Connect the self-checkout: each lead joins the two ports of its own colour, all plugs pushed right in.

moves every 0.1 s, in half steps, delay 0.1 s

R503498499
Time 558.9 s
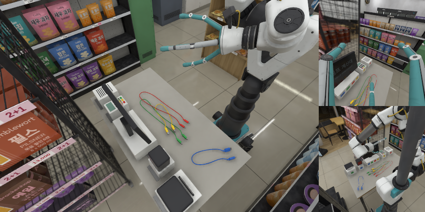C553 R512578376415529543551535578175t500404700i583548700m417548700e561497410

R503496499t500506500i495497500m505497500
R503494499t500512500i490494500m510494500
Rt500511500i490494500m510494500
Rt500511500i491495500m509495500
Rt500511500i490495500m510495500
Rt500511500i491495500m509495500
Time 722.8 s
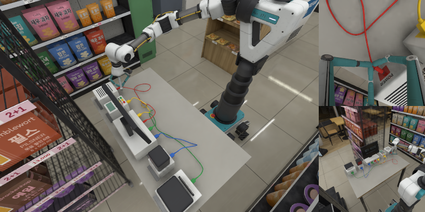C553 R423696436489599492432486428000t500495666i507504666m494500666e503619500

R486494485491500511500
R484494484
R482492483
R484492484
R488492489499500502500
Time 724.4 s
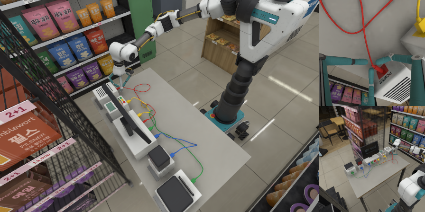C553 R422696435482597487433478429024t500481668i516509668m484508667e505620506

R525444512i499500500m499502501e499472530
R536438514m502497500
R552434514m503496500
R566430513
R579428511
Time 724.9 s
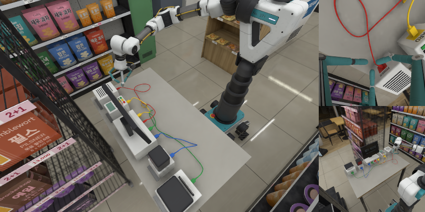C553 R427686437482597487433478429025t500482668i515509668m483511668e506615513

R584432506
R577444502
R562458501
R541474500
hold
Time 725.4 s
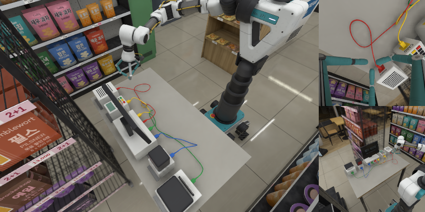C553 R442675439482597487433478429024t500482668i515509668m484510668e509610523

hold
hold
hold
hold
hold
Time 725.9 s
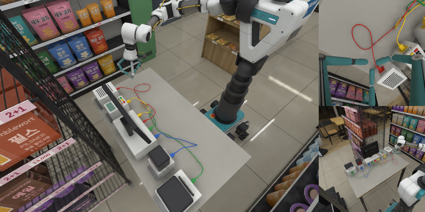C553 R444673439482598487433478429024t500482668i515509668m484510668e510609524

hold
hold
hold
hold
hold
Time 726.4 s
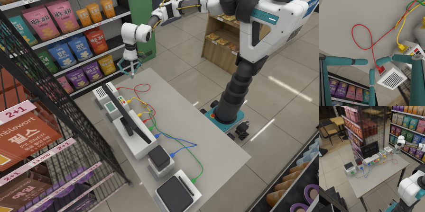C553 R444673439482598487433478429024t500482668i515509668m484510668e510609524

done
